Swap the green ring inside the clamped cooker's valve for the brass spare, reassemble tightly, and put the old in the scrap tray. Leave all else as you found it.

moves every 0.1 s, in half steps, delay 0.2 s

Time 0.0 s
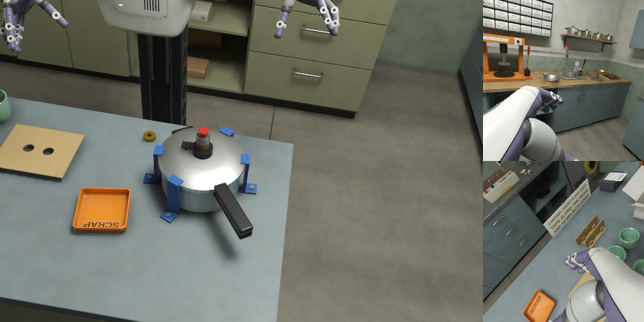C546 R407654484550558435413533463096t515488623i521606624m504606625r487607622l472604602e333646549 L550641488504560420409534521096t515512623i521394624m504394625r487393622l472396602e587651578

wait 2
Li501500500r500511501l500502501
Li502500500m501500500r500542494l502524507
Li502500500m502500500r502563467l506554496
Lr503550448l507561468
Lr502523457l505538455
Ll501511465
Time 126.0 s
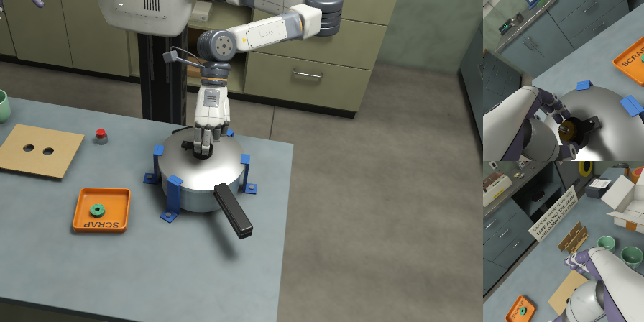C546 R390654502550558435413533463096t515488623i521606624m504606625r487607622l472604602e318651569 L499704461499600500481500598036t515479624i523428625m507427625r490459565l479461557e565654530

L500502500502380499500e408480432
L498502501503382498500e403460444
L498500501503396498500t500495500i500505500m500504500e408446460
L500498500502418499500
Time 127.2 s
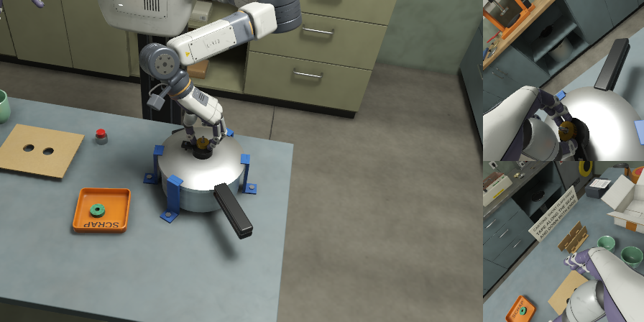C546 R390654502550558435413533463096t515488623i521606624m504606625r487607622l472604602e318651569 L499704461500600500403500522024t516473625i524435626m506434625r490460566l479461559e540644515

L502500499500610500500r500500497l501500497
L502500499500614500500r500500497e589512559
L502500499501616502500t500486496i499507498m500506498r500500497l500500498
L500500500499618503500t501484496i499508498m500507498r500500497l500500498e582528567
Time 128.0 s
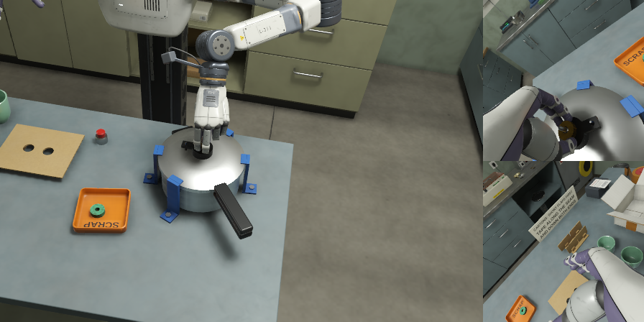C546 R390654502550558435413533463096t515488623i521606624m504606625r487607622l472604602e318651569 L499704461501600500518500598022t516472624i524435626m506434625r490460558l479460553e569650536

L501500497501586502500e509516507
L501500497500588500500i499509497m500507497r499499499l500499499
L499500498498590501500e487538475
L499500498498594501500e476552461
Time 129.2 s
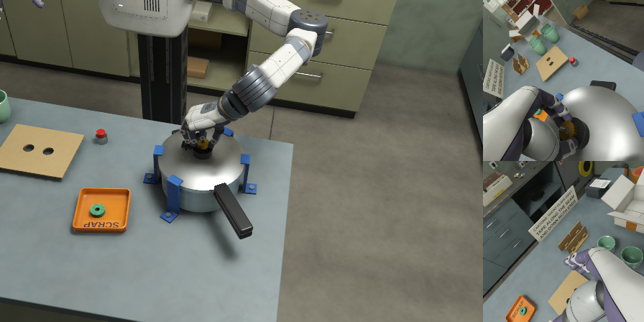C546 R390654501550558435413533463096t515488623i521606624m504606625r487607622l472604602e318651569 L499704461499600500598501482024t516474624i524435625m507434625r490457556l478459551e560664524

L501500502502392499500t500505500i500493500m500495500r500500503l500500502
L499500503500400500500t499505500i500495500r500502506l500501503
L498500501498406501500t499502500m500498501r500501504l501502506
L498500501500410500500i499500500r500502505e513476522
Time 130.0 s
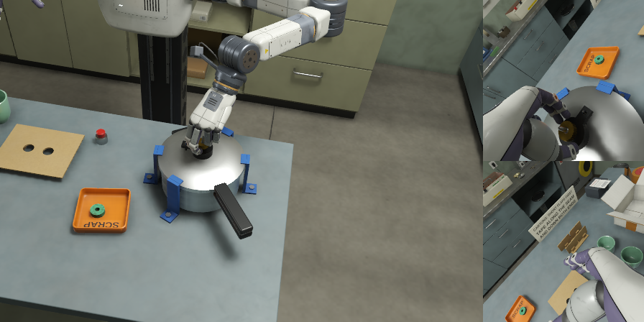C546 R390654502550558435413533463096t515488623i521606624m504606625r487607622l472604602e318651569 L499704461500600500539500592037t515479625i523427625m507428626r490460565l478460558e572657537

L499500498500392500500r500500501
L499500498500384500500
L499502498502382499500
L499502498502384499500e412484431
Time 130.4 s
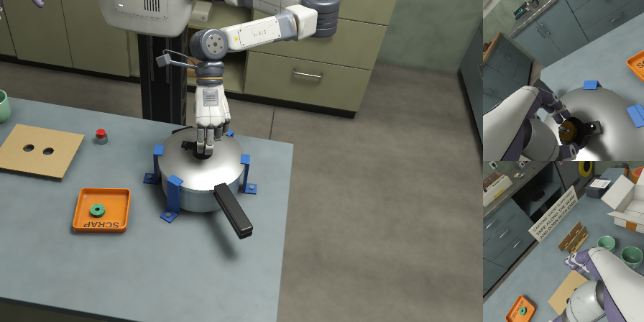C546 R390654502550558435413533463096t515488623i521606624m504606625r487607622l472604602e318651569 L499704461499600500464500593037t515479625i523428625m507428626r490460566l478460559e562654528

L498502501502384499500e407466442
L499502503502390499500t500494500i500505500m500506500e408448455
L498498501503410498500e420446471
L500498500502440499500t500495500i500505500m500506500e443462483
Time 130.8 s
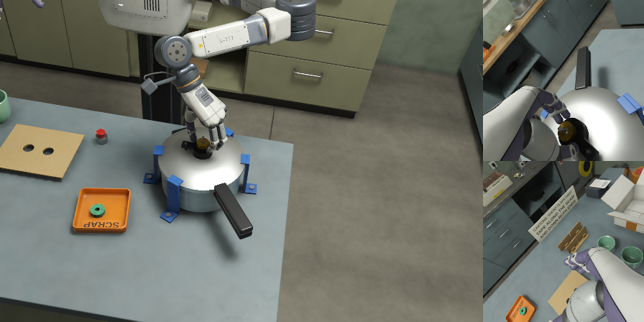C546 R390654501550558435413533463096t515488623i521606624m504606625r487607622l472604602e318651569 L499704461499600499408500539034t515478625i523429625m507429626r490460566l478460559e545647516

L500500500502470499500t500495500i500505500m500501500
L501500502t500495500i500505500
Lt500500499i500506500
Lt500494498i500503499m499505498
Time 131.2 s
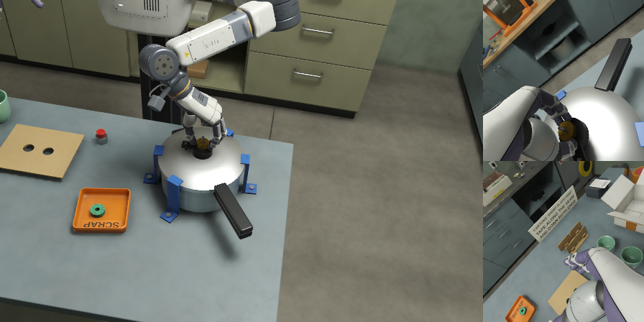C546 R390654502550558435413533463096t515488623i521606624m504606625r487607622l472604602e318651569 L499704461500600500401500512025t515473625i524434626m507433626r490460566l478460559e537643514

L500500500500502500500t501489497i499504498m499507498r500500497l500500498
L500500500500518500500t501490498m500505498l501500497e508484509
L500500500500542500500t501489498i499505499m500505499r500500497e519472519
L500500500500574500500t501487497i499506499m500505498r500500497l501499498
L500500500500600500500t500487497m500506498r500500497l500500498
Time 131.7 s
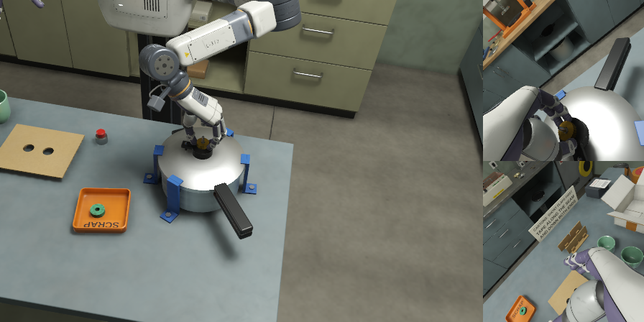C546 R390654501550558435413533463096t515488623i521606624m504606625r487607622l472604602e318651569 L499704461500600500402500520023t515473624i523435625m506435625r490460563l479460557e539640516

L500500500499612503500r500500497l500500498
L500500500499614503500i499507498r500500497l500500498
L500500500500616500500l500499498e589530563
L500500500500616500500t500485496i499507498m500507498r500499498l500499498
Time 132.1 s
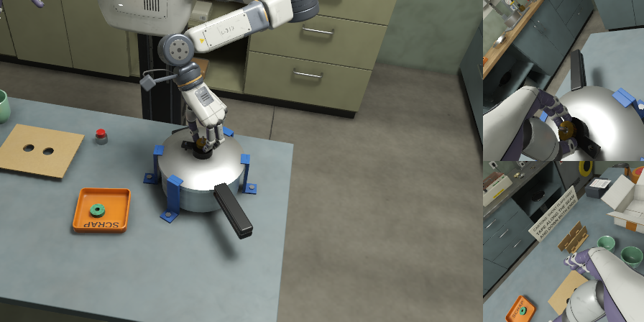C546 R390654502550558435413533463096t515488623i521606624m504606625r487607622l472604602e318651569 L499704461499600500439499579022t515472624i523435626m506435625r490460560l479460554e556642526

L500500500498610501500t500483495i499508497m500508497l500499498
L500500500498600501500r500499498e547528544
L500500500498594501500r499499499l500499499
L500500500498588501500
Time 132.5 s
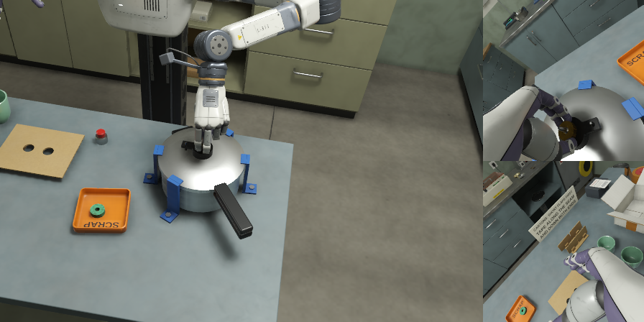C546 R390654502550558435413533463096t515488623i521606624m504606625r487607622l472604602e318651569 L499704461500600500514500599022t515472624i523435625m506435625r490459558l478459552e569649537

L499500498500586500500r500498499
L499500498500586500500
L499500498500590500500e489548474
L499500498500594500500
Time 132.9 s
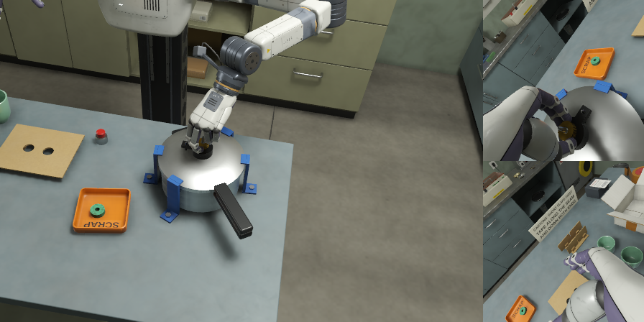C546 R390654502550558435413533463096t515488623i521606624m504606625r487607622l472604602e318651569 L499704461500600500569499572022t515472624i524435625m506435625r490458556l478458551e571654537

L500500500500604500500
L500500500500608500500
L497500499501594502500
L497500499501568502500t500487497i499506499m500506498
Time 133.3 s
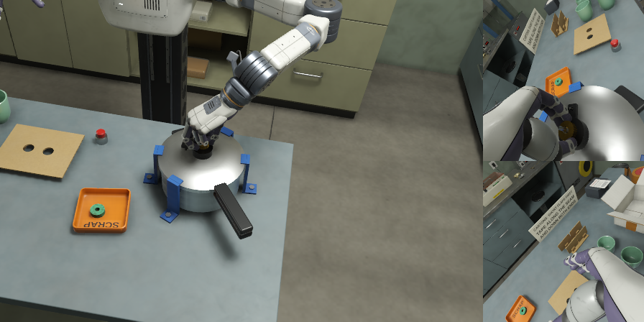C546 R390654502550558435413533463096t515488623i521606624m504606625r487607622l472604602e318650569 L499704461500600500599500511022t515472624i524435625m506435625r490457556l478458551e564661528

L498498501500516500500t500495499i500502500m500502500
L498498501501466497500t499501500i500499500m500499500
L500500500501424497500t499503500i500497500m500496500
L500500500501400497500t500504500i500495500m500495500e557484559
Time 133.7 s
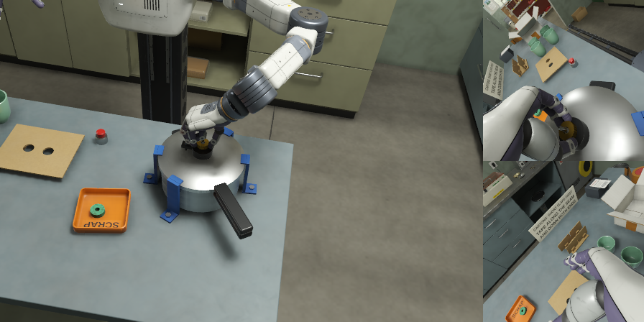C546 R390654501550558435413533463096t515488623i521606624m504606625r487607622l472604602e318650569 L499704461499600500598501480023t516473625i524435625m506435626r490457556l478458551e561662525

L501500502500398500500t501505500i500493500m500494500r500502504l501502502e548470557
L499500503500404500500t500503500i500496500r500501504l500501503
L499500503500410500500r500502507l500502505
L498500501500412500500
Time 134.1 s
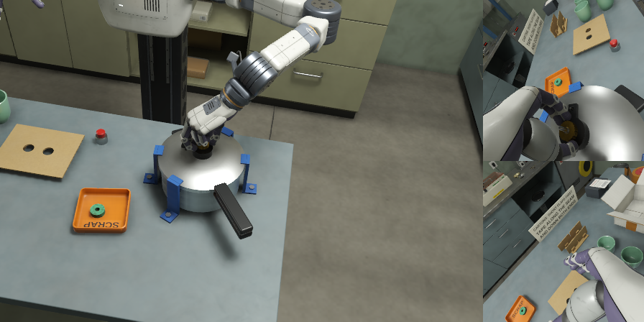C546 R390654502550558435413533463096t515488623i521606624m504606625r487607622l472604602e318651569 L499704461500600500589500545035t515478625i524428625m506429626r490458558l478459552e570658536

L500500500499414503500r500501505
L500500500498410501500r500500502l500500502e493474497
L500500500500408500500r500500502
L499498498500404500500l501500502e462464464
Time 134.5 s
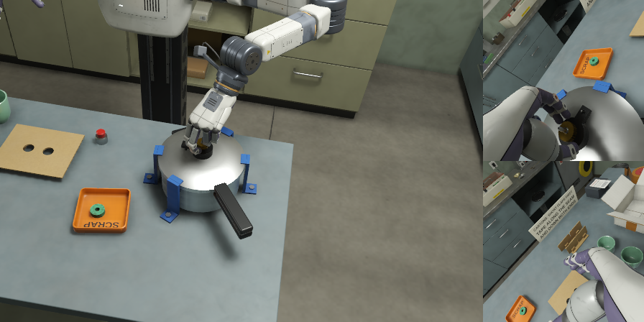C546 R390654502550558435413533463096t515488623i521606624m504606625r487607622l472604602e318651569 L499704461500600500546500589036t515479625i524428625m506428625r490460564l478460557e572654538

L499502498502396499500l501501502
L499500498502386499500l501500501e427464437
L499500498502382499500l500500501
L499500498501380497500e409476433
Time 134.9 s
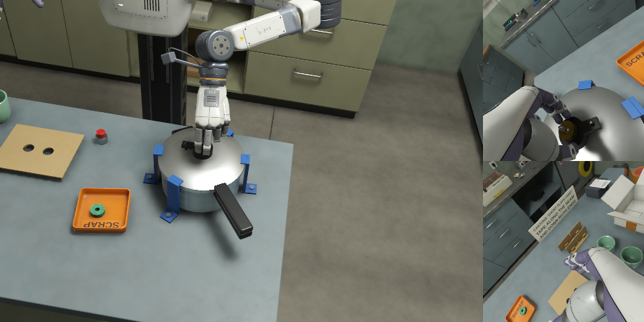C546 R390654502550558435413533463096t515488623i521606624m504606625r487607622l472604602e318651569 L499704461499600500477500597036t515479625i524428625m506428625r490460566l479461559e562648529

L500502500502382499500
L498500501502388499500t500494500i500505500m500505500e409480450
L499500503502410499500e426478465
L498498501502436499500t500494500i500505500m500505500
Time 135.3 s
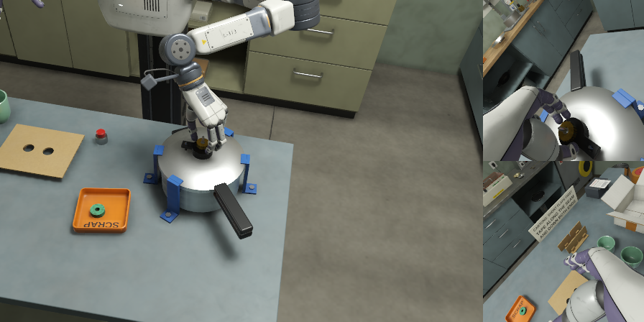C546 R390654502550558435413533463096t515488623i521606624m504606625r487607622l472604602e318651569 L499704461499600499413499549036t515479625i524428625m506428625r490460566l479461560e544644517

L501500502502468499500t500495500i500505500m500505500
Lt500495500i500505500m500505500
L500502500t501495499i499502500m500502499
L498502501500506500500t501488497i499504499m500504498r500500498l500500498
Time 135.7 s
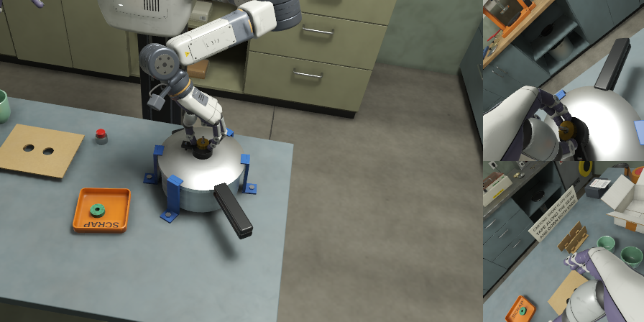C546 R390654502550558435413533463096t515488623i521606624m504606625r487607622l472604602e318651569 L499704461500600500401500512025t515473625i524434626m506434626r490460566l479461560e538643514

L498502501500526500500t502482494i499506497m499507496r500500497l501500497
L500502500500552500500t502482494i499508497
L502500499500580500500t501482495i499510497m500510497r500500497l501499497e555492533
L502500499500600500500r500500497
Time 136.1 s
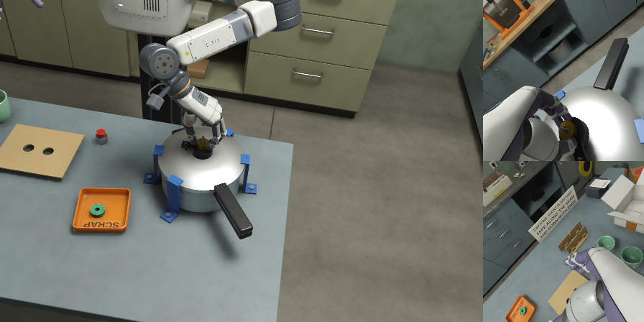C546 R390654502550558435413533463096t515488623i521606624m504606625r487607622l472604602e318651569 L499704461500600500403500524022t516471624i524434625m506434625r491460564l479461557e541642516

L502500499500610500500m500509497l500500498e584506555
L502500499501612502500r499500497l500500498
L500500500500610500500
L500500500498608501500m500508497r500499497l500499498e574530561
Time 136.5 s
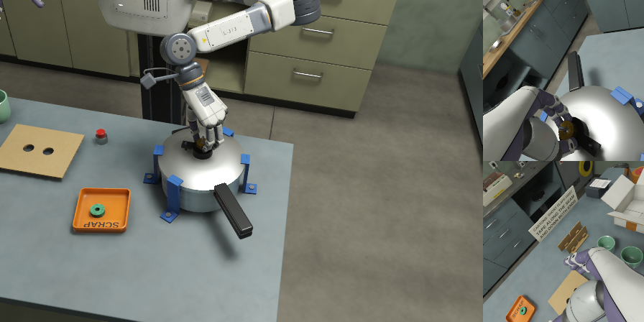C546 R390654502550558435413533463096t515488623i521606624m504606625r487607622l472604602e318651569 L499704461500600500443500582022t515472625i524435625m506435625r491460561l479460555e557643526

L500500500498604501500
L500500500498600501500
L499500498500594500500r499499499l500499498
L499500498500588500500
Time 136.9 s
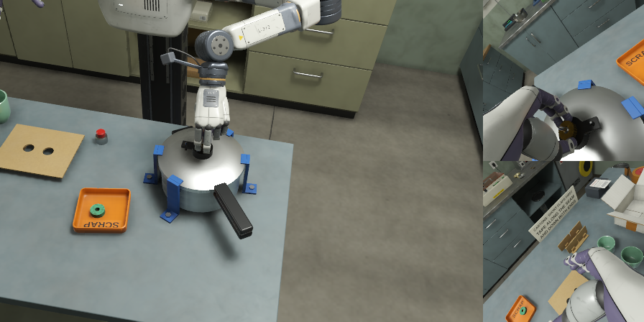C546 R390654502550558435413533463096t515488623i521606624m504606625r487607622l472604602e318651569 L499704461500600500515500599022t516472625i524435625m506435625r490459558l479459552e570650537

L499500498500586500500
L499500498498586501500r500499499
L499500498498588501500e486544473
L500500500500594500500
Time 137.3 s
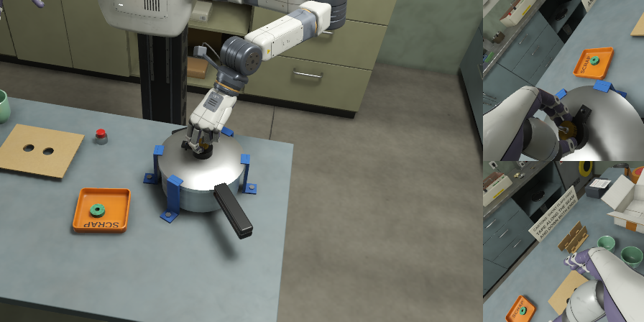C546 R390654502550558435413533463096t515488623i521606624m504606625r487607622l472604602e318651569 L499704461501600500570499571022t516472625i524435625m506435625r490458557l478458551e571655537

L500500500500600500500
L497500499500594500500
L498500501500576500500
L498500501500548500500t499481494r500499500
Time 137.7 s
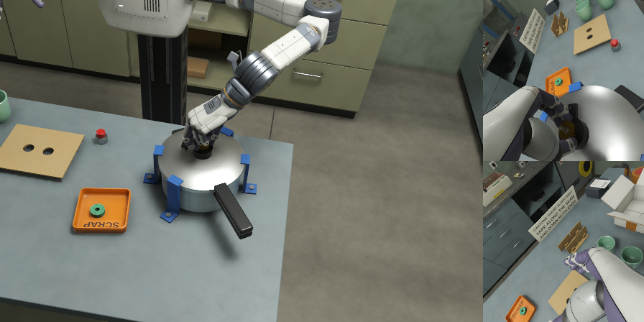C546 R390654502550558435413533463096t515488623i521606624m504606625r487607622l472604602e318651569 L499704461500600500599500513022t516472625i524435625m506435625r490458556l478458551e564662528

L498500501502522499500
L498500501502506499500
hold
hold
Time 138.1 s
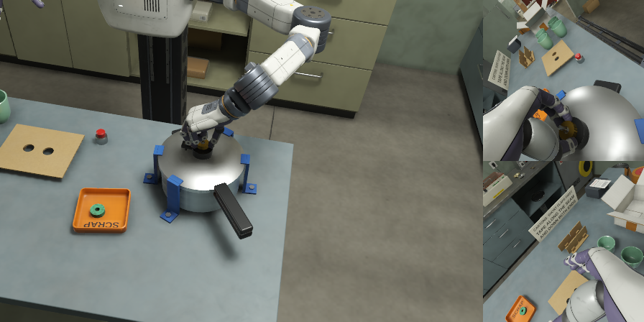C546 R390654501550558435413533463096t515488623i521606624m504606625r487607622l472604602e318651569 L499704461499600500599501484022t516472625i524435625m506435625r490457556l478458551e560663524

Lt499487496i499506498m500505498
Lt500496499i500502499m500502499
Lt500501500i500499500m500499500
Lt500503500i500496500m500496500
Lt500505500i500494500m500494500
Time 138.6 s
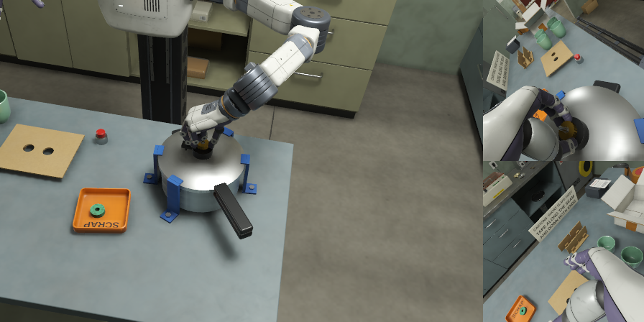C546 R390654502550558435413533463096t515488623i521606624m504606625r487607622l472604602e318651569 L499704461500600500599500484023t516473625i525435625m506435625r490457556l478458551e560663524

Lt499506499i500494500m500493500r500500503l500501501
Lt499504499m500496500r500501504l500502505
Lt499501500i499499500r500502507l500501504
L500500500500496500500i499500500l501501506
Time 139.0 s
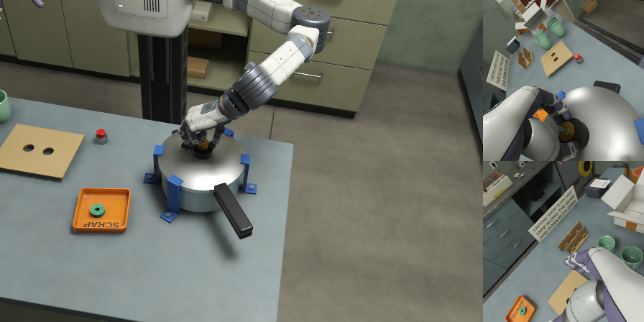C546 R390654502550558435413533463096t515488623i521606624m504606625r487607622l472604602e318651569 L499704461500600500599500484035t516479624i525429625m506428625r490457558l478459551e560663524

L500500500500476500500r500500503
L500500500500452500500r500500502l501501504
L503500501500424500500r500500502l500500502
L503500501500404500500l500500501e550480556
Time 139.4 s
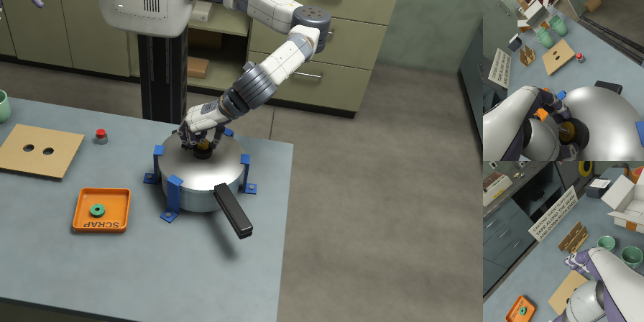C546 R390654501550558435413533463096t515488623i521606624m504606625r487607622l472604602e318651569 L499704461500600500600500495036t515479625i524428625m506428625r490459564l479461558e563663527

L501498502500402500500r500501501
L498498501498408501500r500501501
L498500501500410500500
L498500501500408500500
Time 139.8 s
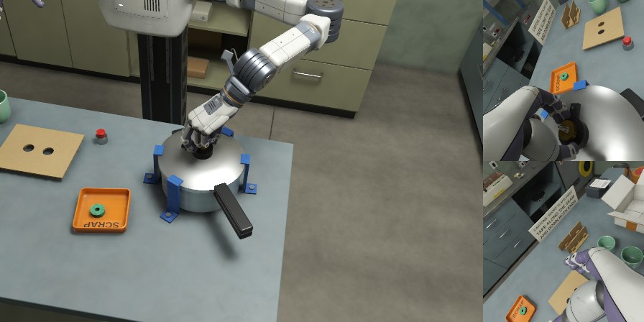C546 R390654502550558435413533463096t515488623i521606624m504606625r487607622l472604602e318651569 L499704461500600500583500556036t515479625i524428625m506428625r490459566l479461559e572659537

L500500500500410500500t500494500i500504500m500505500
L499498498498422501500
L501500497498438501500t500494500i500504500m500505500
L501500497500464500500t500495500i500504500m500505500
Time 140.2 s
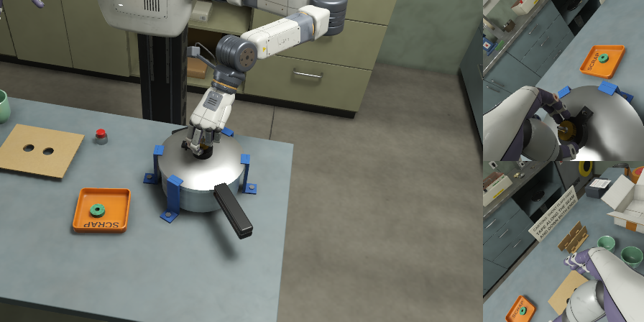C546 R390654502550558435413533463096t515488623i521606624m504606625r487607622l472604602e318651569 L499704461500600500534500594031t515476625i524430625m506430625r490460566l479461559e571656537

Lt500500499i500504500m500505500
L500500500500498500500i500504500m500501500
L500500500500504500500t501491498i500502500m500503499
L498500501502534499500t502476493i499508497m500510495r500500498l500500498e509500511
